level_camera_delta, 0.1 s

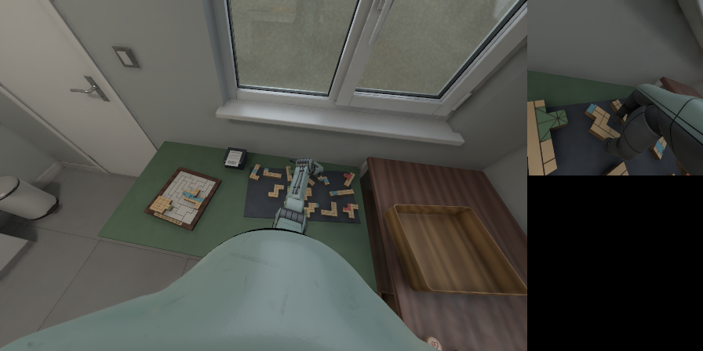R 278 891 612, 0 100 0, 79 0 62, 18, tips 20 30 148, 20 82 150, 8 52 89, -13 48 80. Base. Camera 941, 0 82 57, 100 0 0

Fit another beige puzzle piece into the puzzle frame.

R500504500500500500499t500500500i500500500m500500500r500500500 B500500500
